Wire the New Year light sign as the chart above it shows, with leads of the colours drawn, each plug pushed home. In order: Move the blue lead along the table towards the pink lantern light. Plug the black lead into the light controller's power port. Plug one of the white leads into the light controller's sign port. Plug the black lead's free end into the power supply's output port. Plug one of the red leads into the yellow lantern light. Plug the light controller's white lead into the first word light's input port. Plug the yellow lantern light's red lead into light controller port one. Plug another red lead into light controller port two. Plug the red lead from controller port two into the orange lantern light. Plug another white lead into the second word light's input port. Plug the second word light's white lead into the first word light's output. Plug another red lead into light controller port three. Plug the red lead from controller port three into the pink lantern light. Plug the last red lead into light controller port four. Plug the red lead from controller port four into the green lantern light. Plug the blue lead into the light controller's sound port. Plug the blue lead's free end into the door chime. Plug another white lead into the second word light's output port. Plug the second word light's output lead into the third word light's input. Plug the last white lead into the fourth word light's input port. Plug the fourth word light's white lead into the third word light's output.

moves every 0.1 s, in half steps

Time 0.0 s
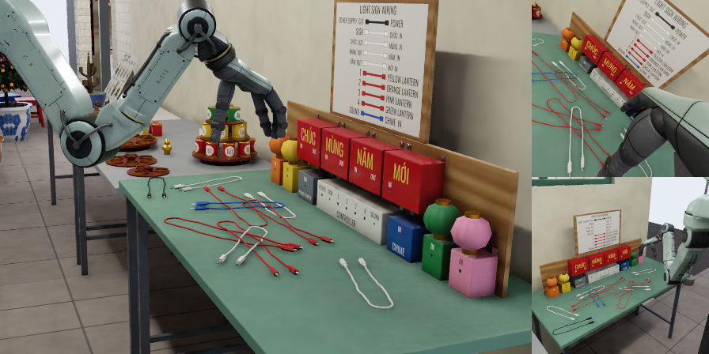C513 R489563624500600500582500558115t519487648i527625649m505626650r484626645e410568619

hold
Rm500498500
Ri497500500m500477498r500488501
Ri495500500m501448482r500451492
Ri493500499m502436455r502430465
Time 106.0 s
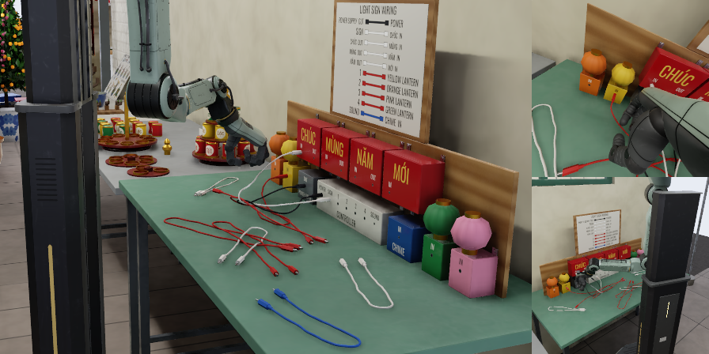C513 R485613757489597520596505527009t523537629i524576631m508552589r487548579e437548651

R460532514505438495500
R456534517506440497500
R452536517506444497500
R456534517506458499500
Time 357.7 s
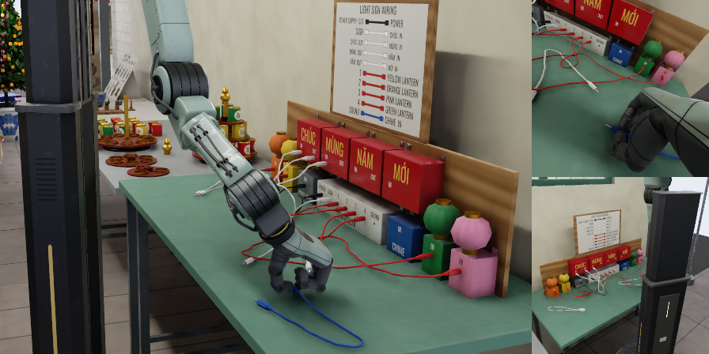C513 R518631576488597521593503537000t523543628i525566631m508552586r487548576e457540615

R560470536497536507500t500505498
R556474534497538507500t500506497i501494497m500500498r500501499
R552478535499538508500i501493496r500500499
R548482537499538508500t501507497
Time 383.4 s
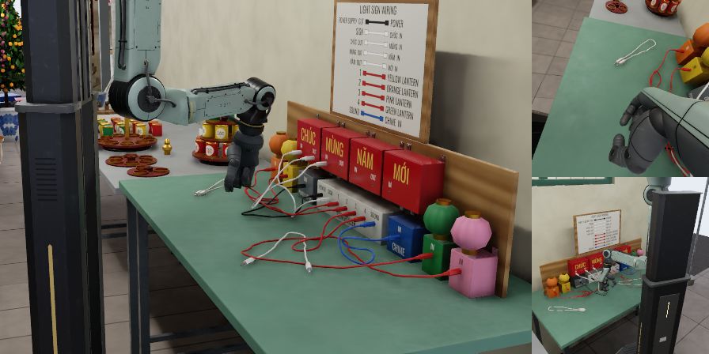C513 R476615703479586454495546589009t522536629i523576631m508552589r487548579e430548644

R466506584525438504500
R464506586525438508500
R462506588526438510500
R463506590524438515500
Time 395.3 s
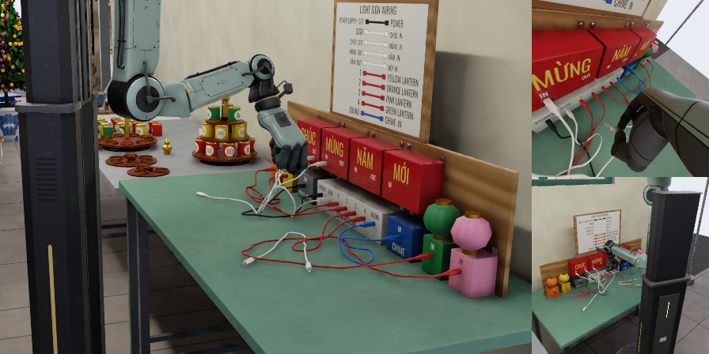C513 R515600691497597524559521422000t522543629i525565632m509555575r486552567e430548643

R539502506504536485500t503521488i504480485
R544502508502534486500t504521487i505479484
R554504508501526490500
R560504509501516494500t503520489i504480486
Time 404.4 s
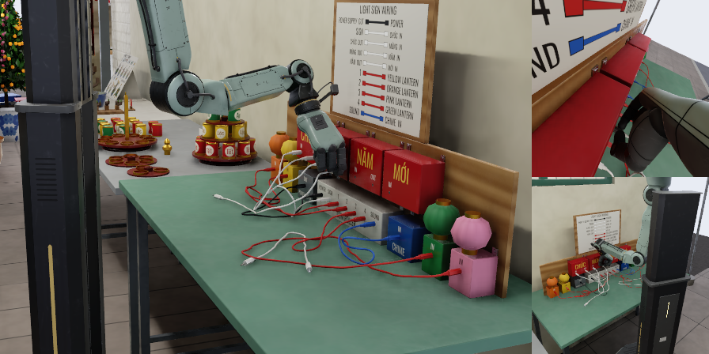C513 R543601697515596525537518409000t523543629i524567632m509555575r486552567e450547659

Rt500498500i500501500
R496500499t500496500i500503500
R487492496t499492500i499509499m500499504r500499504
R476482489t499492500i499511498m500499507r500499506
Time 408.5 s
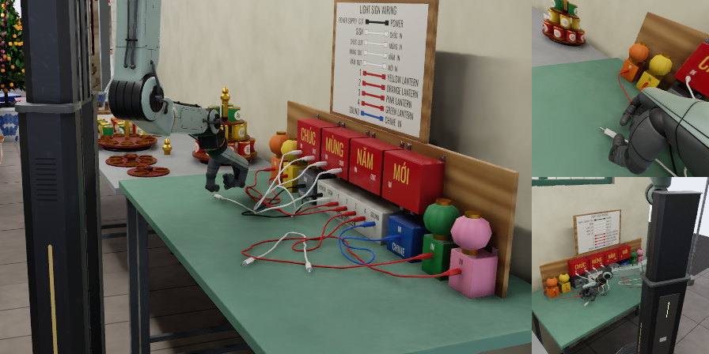C513 R470628747483597518573500568009t523537629i524577631m508553589r487548579e431547635

R492536513
R495530507
R496522503
R498512500
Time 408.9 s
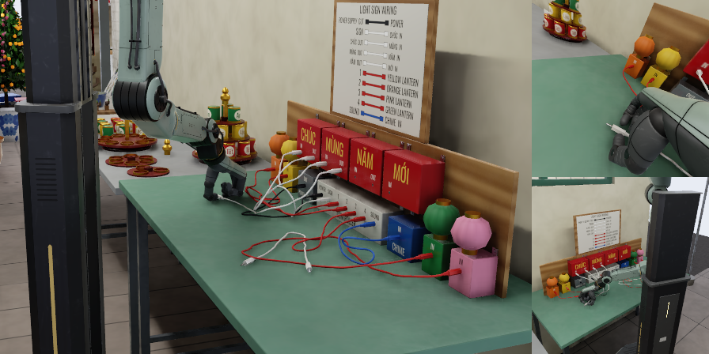C513 R469634748483597518573500568009t523537629i524577631m508553589r487548579e433548638

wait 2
Rt499502500i500497500
R502502500t500504500i501495500
hold
R500502500i501495500
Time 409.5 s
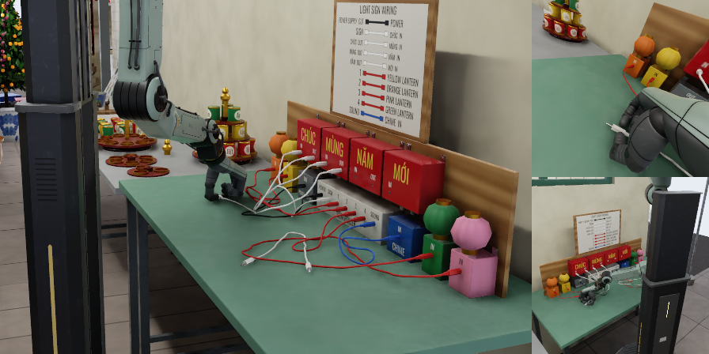C513 R469634748483597518573500568003t523540628i524572630m508553589r487548579e433548639

Ri500495500
Ri500495500
Rt499502500i500495500
Rt500499500i500500501
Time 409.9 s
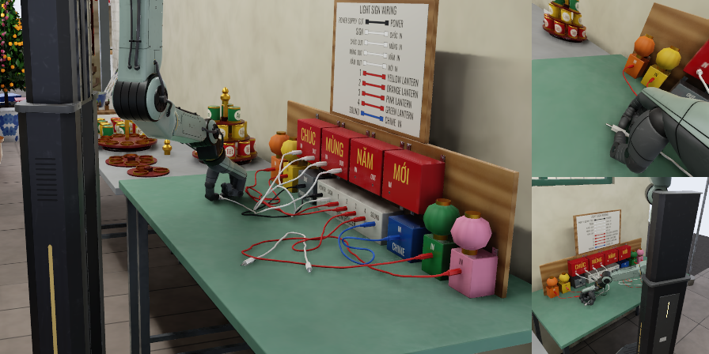C513 R469634748483597518573500568000t523541628i525567631m508553589r487548579e433548639

Rt500503499i500497498m500500499r500500499
Rm500500498r500501498
Rt500504499i501496498m500500497
R500502500r500500498
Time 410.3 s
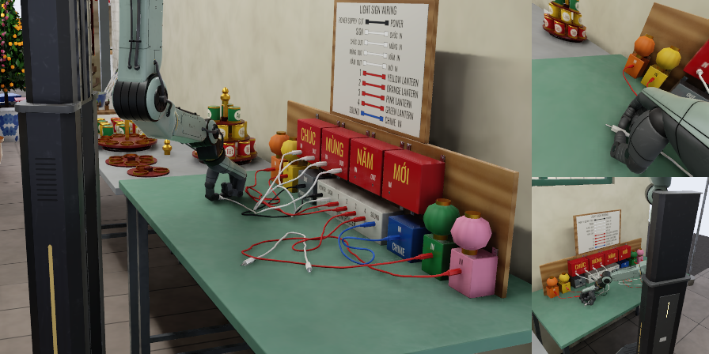C513 R469634748483597518573500568000t522542628i525567630m508553587r487549577e433548639

hold
hold
R506482487498508498500i500497499
R512460472493516495500
R516444459491524493500
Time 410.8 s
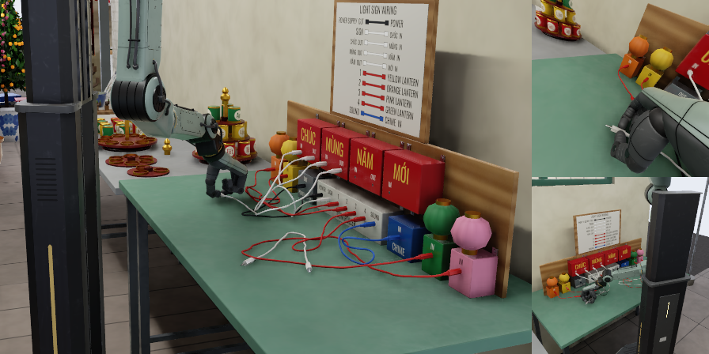C513 R470630745486598516577501564000t522542628i525566630m508553586r487548576e432547635

R519436453487530496500t501505498i501496498m500500499r500501499
R523438450485534496500i501495498
R525444452485536496500t501506498m500500498
R527452452485536496500i501494497r500500499
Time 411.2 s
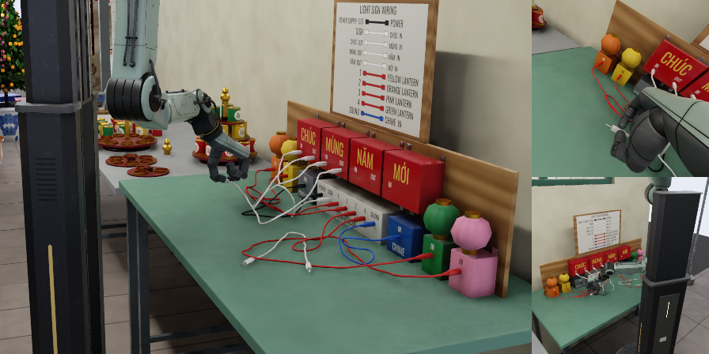C513 R475617734492599510590503543000t523543628i525566631m508553585r487549576e431546629

R530458453486536498500t501507497i501493496
R532464453486538500500t501508497m500500499r500500499
R531466451486538500500i502492496r500500499
R531468451488536502500
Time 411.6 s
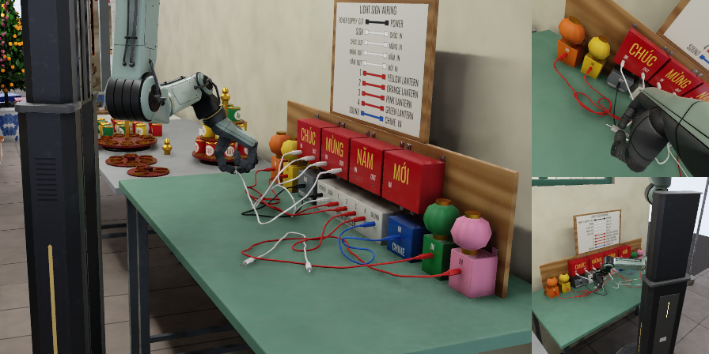C513 R482609723494600503599505516000t523543628i525566631m508553584r487549574e431547630

R533470451490538503500t501509496i502490495m500500499r499500499
R531470449492538503500t501510495i501489494
R529470449494538503500
R531474447496538503500t501511494i502488493m500500499r500501499
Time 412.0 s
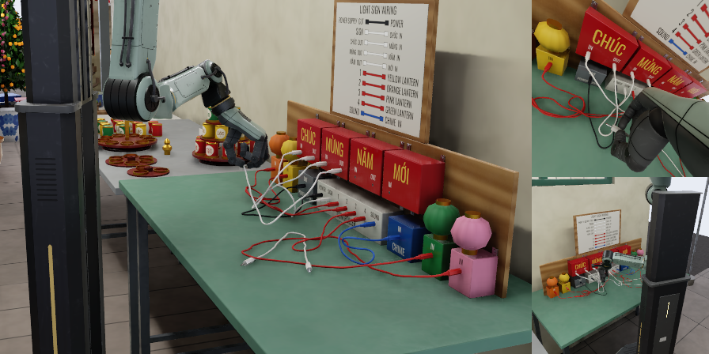C513 R489602712492600500599508487000t523544629i525566631m508553583r486549574e429547632

R533476447498540502500
R535478450500540502500t502512494i503487492m500500498r500500498
R539482452502538502500
R543484451504538501500t502514493i503486491r500500499
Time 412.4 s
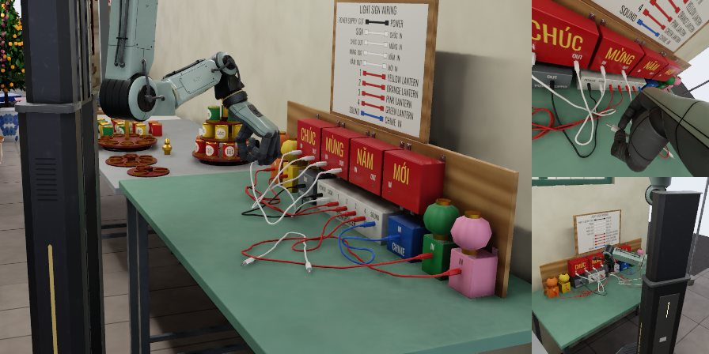C513 R496598701490599504591511459000t523544629i525566631m508553581r486550572e427547634

R543488451506538499500
R546490455506538497500
R548492455508538497500t502515492i503484490m500500499r500501499
R550494454509538495500
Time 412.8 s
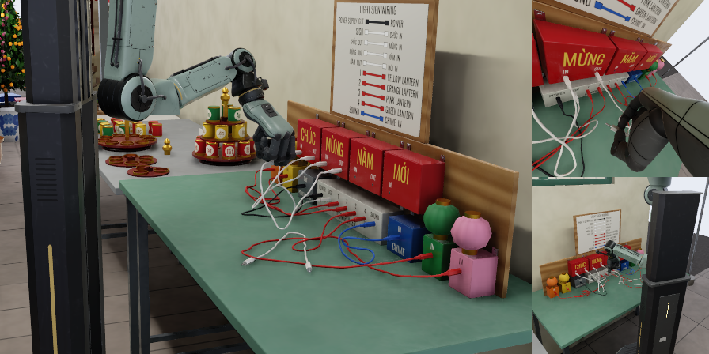C513 R506596691493599513576514436000t523544629i525566631m508553580r486550571e426547638

R552496454509536493500t502516491i503483489m500501498
R554498454509536493500
R558500457509538491500
R566506464506538489500t502518490i504482488m500500499r500500499
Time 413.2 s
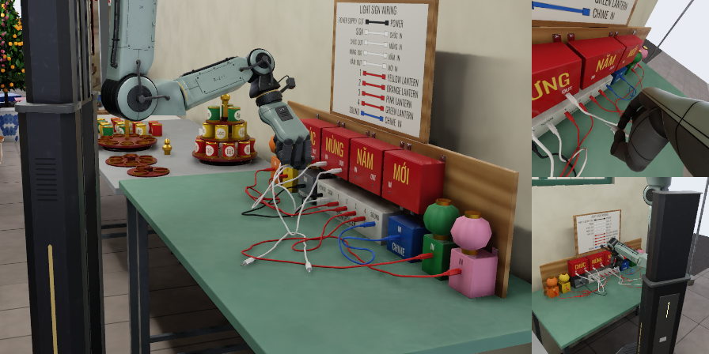C513 R518595681502598522556517419000t523544629i525566631m508554578r486551571e427548642

R575512471506534489500
R582520482507528491500t502519489i504481487r500500498
R586524494505522491500
R573522499
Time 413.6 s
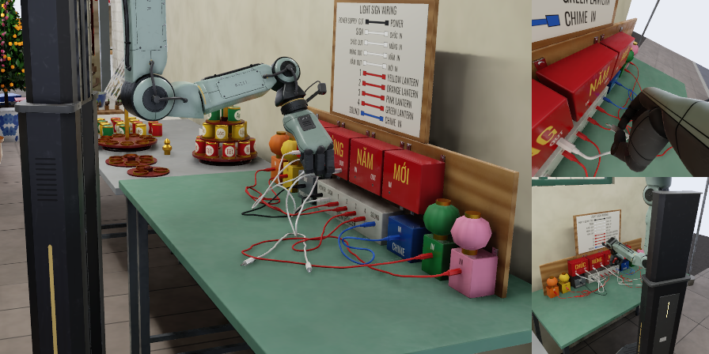C513 R536599677513596525539518410000t523544629i525566632m508554578r486551569e437548649

R553516500t503520488i505480485m500500499
R528506500
R510500499
Rt502520489i504480486m500501499r500501499
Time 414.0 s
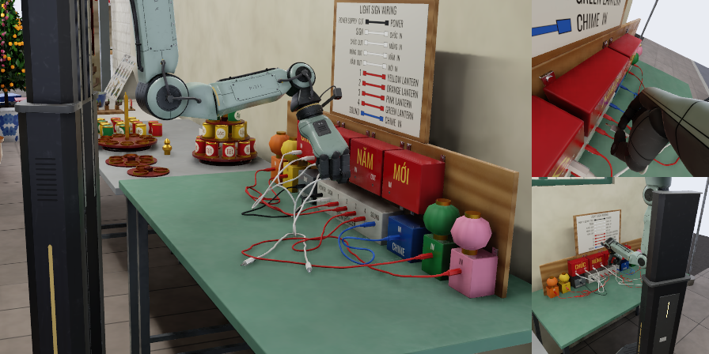C513 R543601677514596525538518409000t523544629i525566631m508554577r486551568e442548652

Rt502515492i504484490m500501498r500501498
Rt501511494i503488492m500501497r500501498
Rt501510495i502489493m500500498
Rm500499500
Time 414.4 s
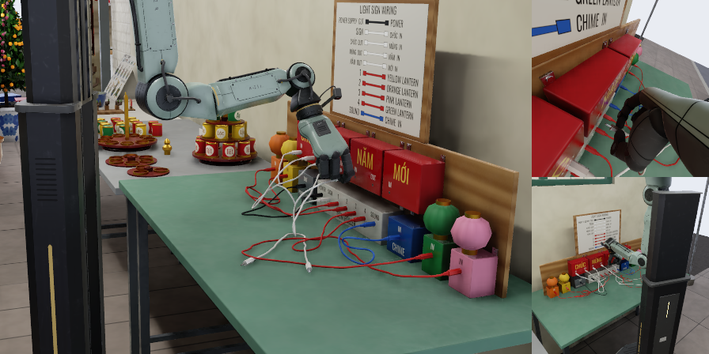C513 R544602677515596525538517409000t523544629i529565631m508555574r486552566e442548652

Rm500500501r500500501
hold
hold
R504502501499502504500
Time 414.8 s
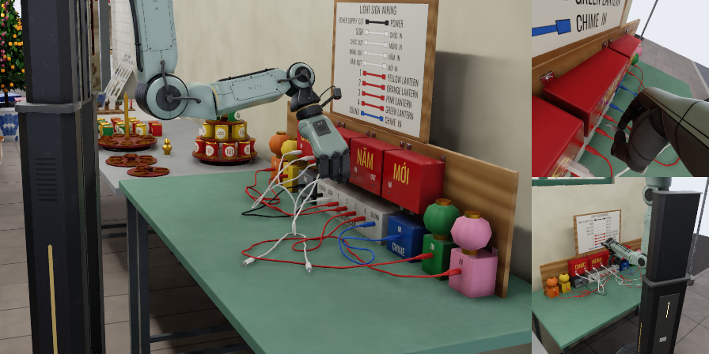C513 R543602677514596524538517409000t523544629i525566631m508555575r486552567e442548652

R508502503496504511500
R513500504494506515500
R515500506494506515500t502511494i503488493
R513502504496504513500t501510495i502489494
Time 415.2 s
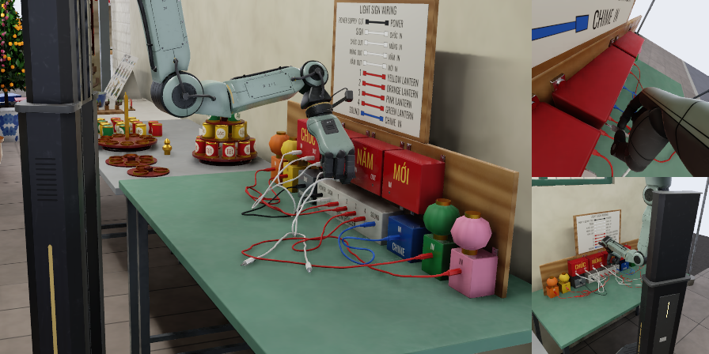C513 R546602678506598520532517407000t523544629i528565631m508555575r486552567e450547656

R508500503497502508500
R507500503499502504500t501510495i499489493
R507500503498500502500
R507500503
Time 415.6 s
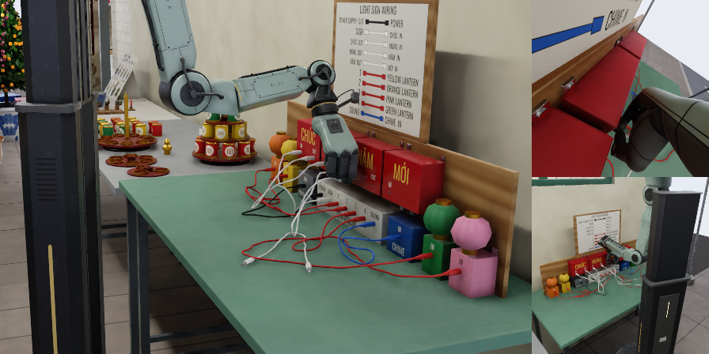C513 R547602678502598519531517406000t523543629i525566632m508555575r486552567e455546658

R508500503
hold
Rt502511494
Rt502514493i503486491
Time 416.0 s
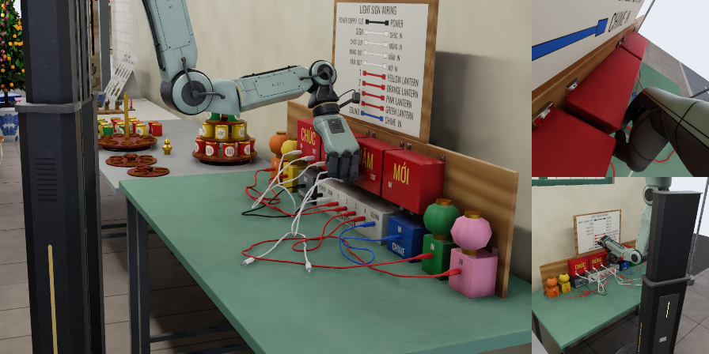C513 R548602679502598519531517406000t522543629i525566632m508555575r486552567e456546658

Rt503516492i504485490
Rt503519489i504482487
R496498499t504521488i505480486
R489498496t504522487i505479485
R489502496501500496500t503520488i504481486
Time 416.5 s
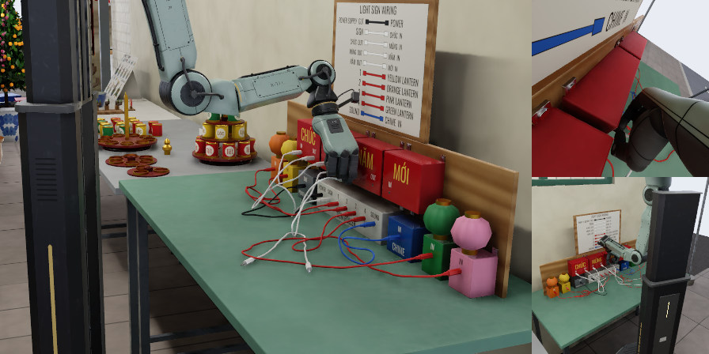C513 R547602678502598519531517406000t523544629i525566632m508555575r486552567e454547658

R493504497505498491500t503516491i504484489m500500499r500500499
R495504497506496487500t502511494i503488492r500501498
R497504496506494485500t501510495i502489493r500500499
R497506496504494487500t501510495
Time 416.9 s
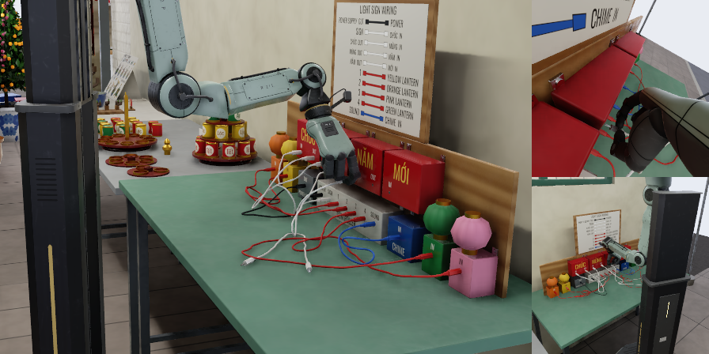C513 R546603678510597523535518408000t523543629i530565631m508555574r486553566e448548654

R500504498503496490500m500500501r500499501
hold
R500500500502500498500i502490494
hold
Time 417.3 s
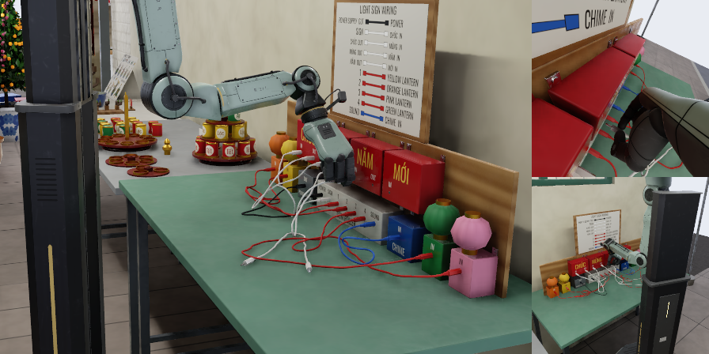C513 R546603678515596524538517409000t523543629i525565631m508555575r486552567e445548653

hold
hold
R503494504
R505490507
R507492507
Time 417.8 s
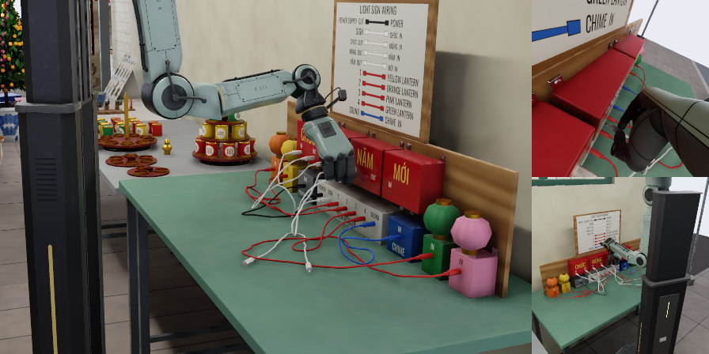C513 R547602678515596525537518409000t523543629i525565631m508555575r486552567e446548653

R507498505
R508500503
R508500503
R507498503t502512494i502489493
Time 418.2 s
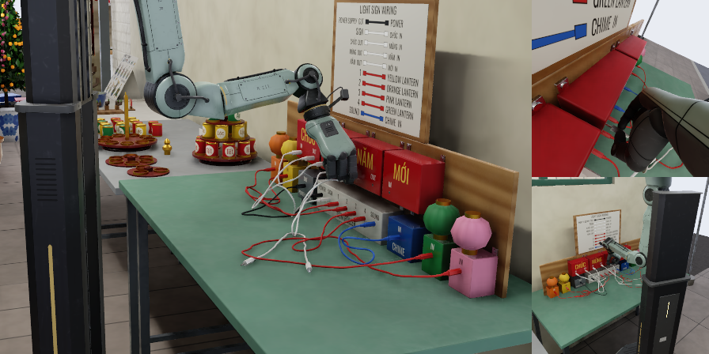C513 R548602679514596524537517409000t522543629i525565631m508555575r486552567e447548654

Rt503514493i503487492
Rt503516492i503485490
Rt504518490i504483488
R504498501t504521488i504480486
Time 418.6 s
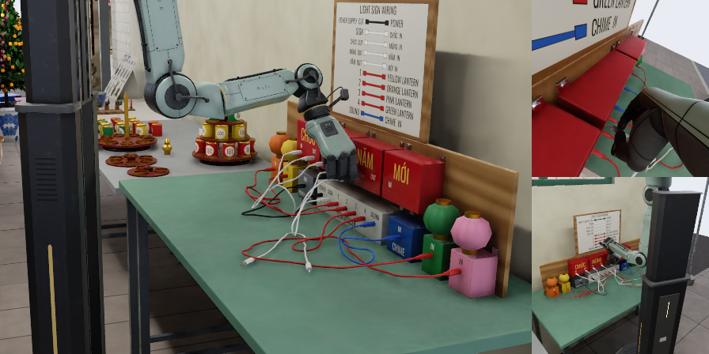C513 R548602679515596524537517409000t522544629i525565631m508555575r486552567e447548654

R498498500t504522487i504479485
R492500497
Rt504520488i504481486
Rt503516491i503484489m500500499r500501499
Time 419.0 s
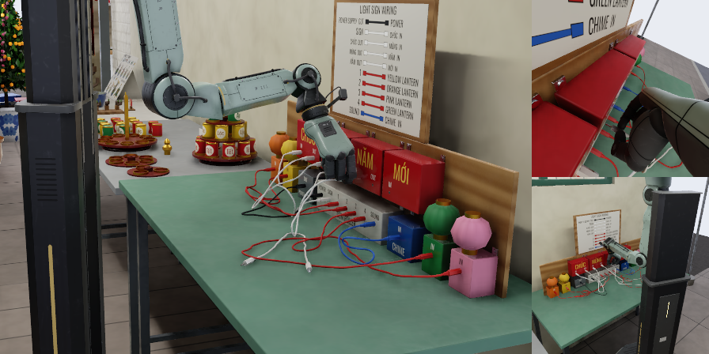C513 R547602679515596524538517409000t522544629i525565631m508555575r486552567e446548653

Rt503512494i502488493
Rt503510495i502490494
Rr500500501
Rm500500501
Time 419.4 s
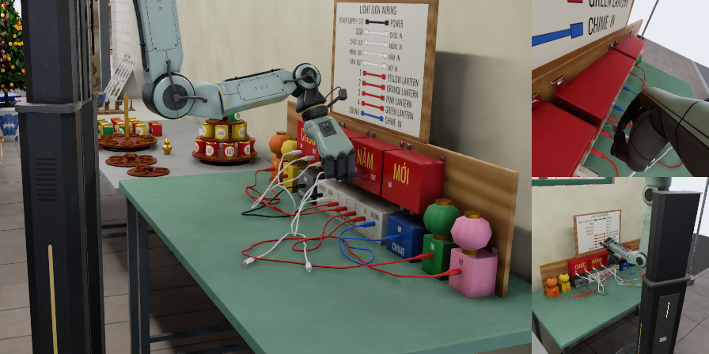C513 R547602679515596524538518409000t523543629i525565631m508555574r486552566e446548653

hold
hold
hold
hold
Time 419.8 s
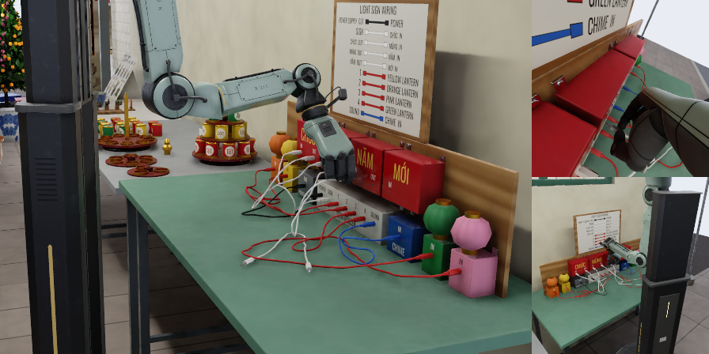C513 R547602679515596524537518409000t523543629i525565631m508555575r486552567e446548653

R500496500
R500494500
R502496502
R507500503
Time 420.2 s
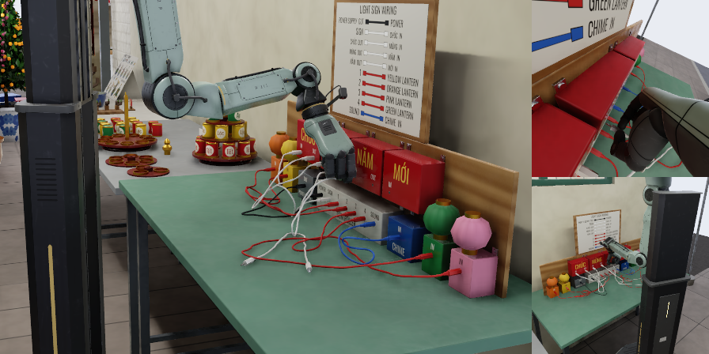C513 R547601679515596525537518409000t523544629i525565631m508555575r486552567e446548653

R508500503
R508500503
hold
R502498502t502512494i502489493
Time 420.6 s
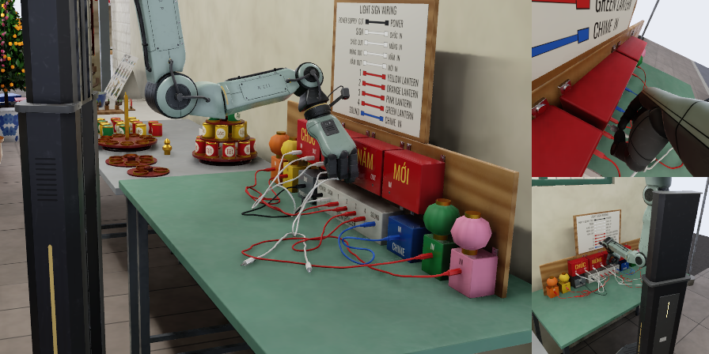C513 R548602679515596524537518409000t523543629i525565631m508555575r486552567e447548654

Rt502514493i503487492r500499500
Rt502513493i503488492
Rt502515492i503486491
R504500499t503517491i504484490
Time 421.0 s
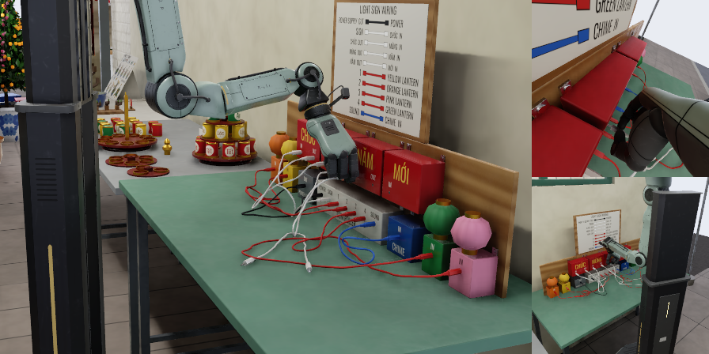C513 R548602679515596524537517409000t523544629i526566632m508555575r486552567e447548654

R506498501t503519489i503482487
R506498501t504521488i504480486
R508500503t504522487i505479485
R511500504
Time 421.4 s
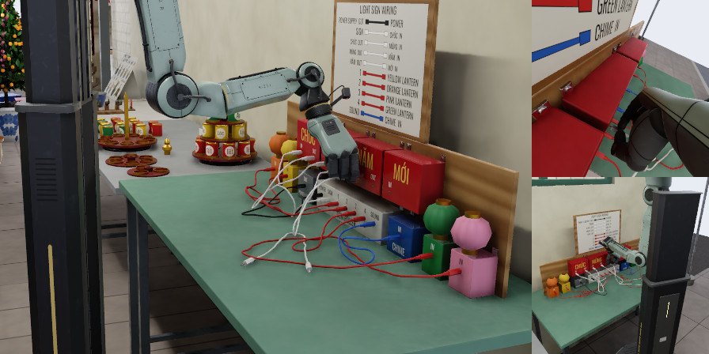C513 R549601679515596524538517409000t523544629i525566632m508555575r486552567e448548655

R511498504
R511498504
R513498506
R515496506
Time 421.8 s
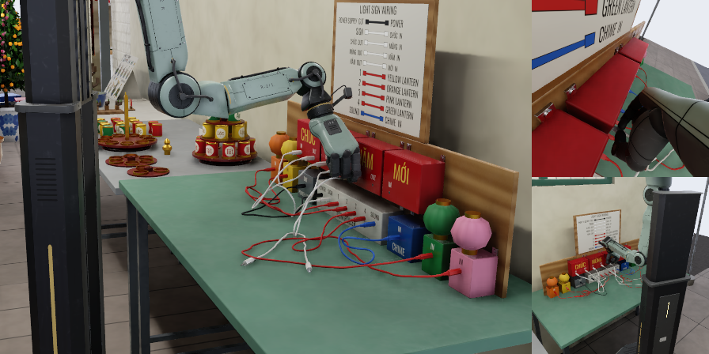C513 R550601680514596524537517409000t522544629i525566632m508555575r486552567e449547655

R517496506
R518500510
R518502512
R517498508
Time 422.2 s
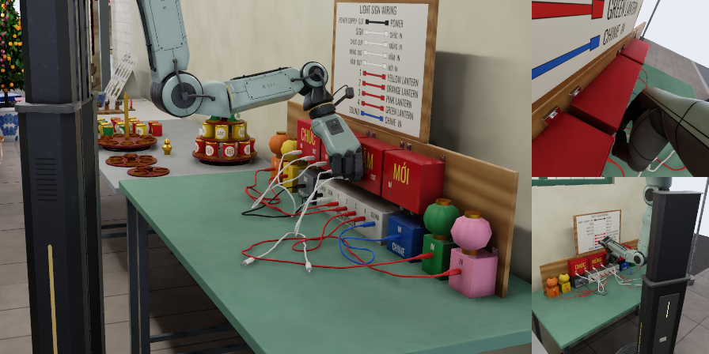C513 R551601680515596524537517409000t521544629i525566632m508555575r486551567e451547656

R513492504
R513494504
R513496506
R511498506
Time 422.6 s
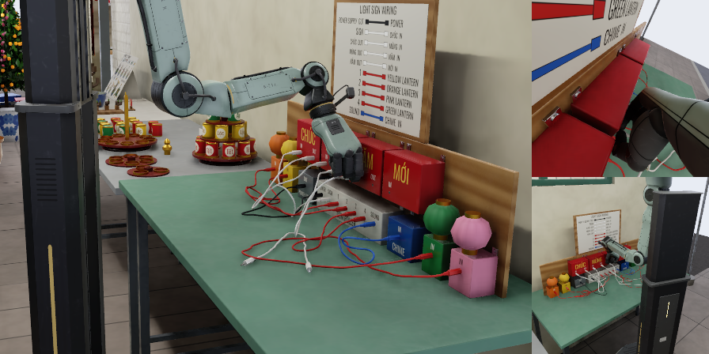C513 R552601680514596524537517409000t521544629i525566632m508555575r486551567e451547656

hold
hold
R507498503
R500498500
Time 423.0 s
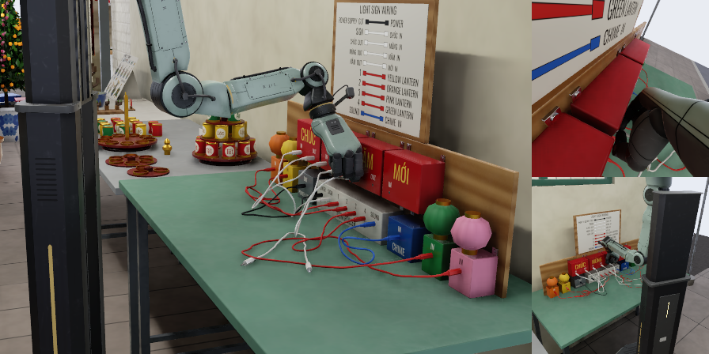C513 R551601680515596525537517409000t521544629i525566632m508555575r486551567e451547656

R495500497
R491500495
R491500495t506520489i505480486
Rt505520488i505480485
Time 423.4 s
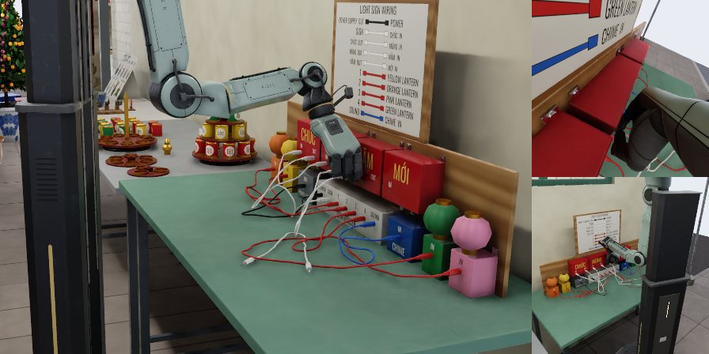C513 R551601680515596525538518409000t523544629i525565632m508555575r486551567e449547655

Rt505521487i505479485
hold
Rt503517491i503484489
Rt501506497i501494497
R496500499t500499500i499500500
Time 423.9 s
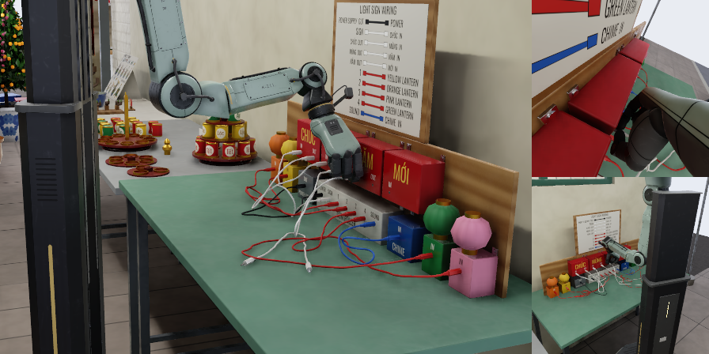C513 R551601680515596525538518409000t524544629i526565632m508555575r486551567e449547655

Ri499501500
Rt500499500
Rt500499500i500501500
R498500498t500496500i500503500
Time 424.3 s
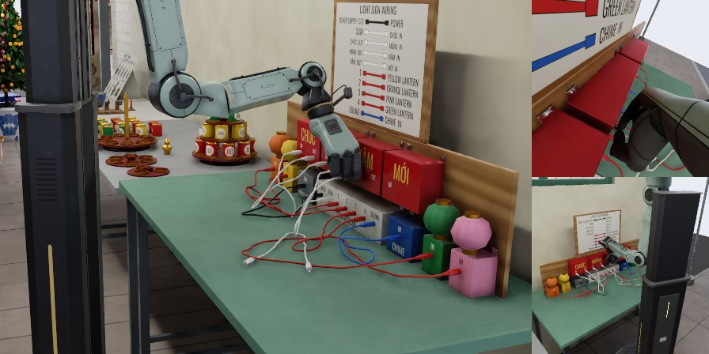C513 R550601680515596524537517409000t523542629i524567632m508555575r486551567e449547655

R489492494t499493500i499509499m500499504r500499504
R476482489t499492500i499511498m500499507r500499506
R463476485t499496500i499507499m500500507r500499507
R459472484t500500499i500502500m500500507r500499507
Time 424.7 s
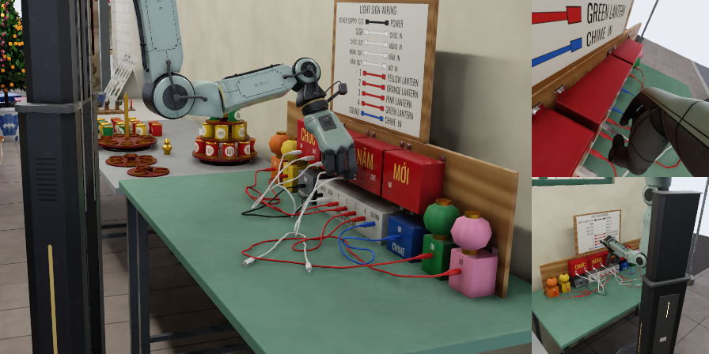C513 R546598678515596525537517409011t523535629i524577630m508554582r486550573e445548653

R464476487t500502499m500499506r500499506
R474482490i500499500m500499505r500499504
R487492494m500499504r500499502
hold
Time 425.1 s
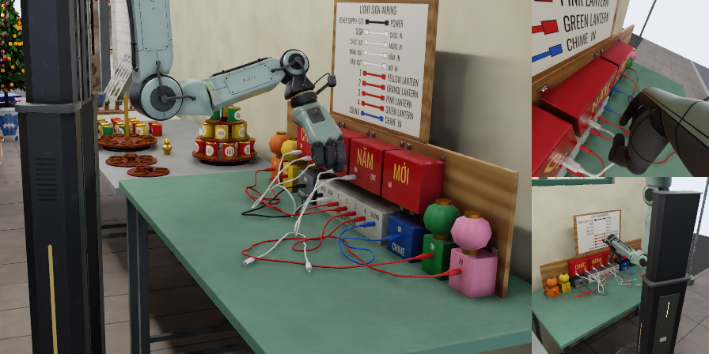C513 R540594675515596525538517409009t523536628i524576631m508552588r486549579e439548650

hold
Rr500500501
hold
hold
R486500484502510502500
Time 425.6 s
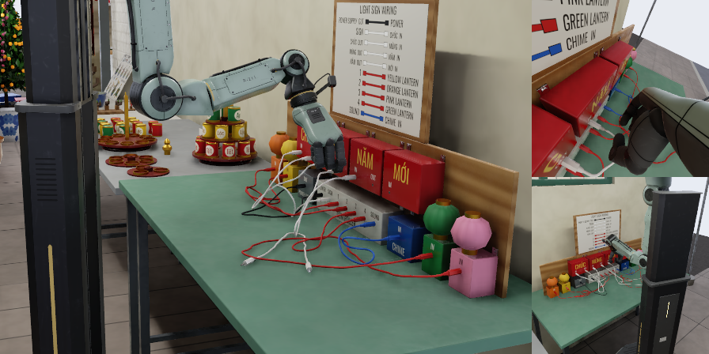C513 R540594675515596525537518409008t523537628i523576631m508552590r486549580e440548650

R467502466507522503500
R454506450513538504500
R450510437517552506500
R458516431517558504500
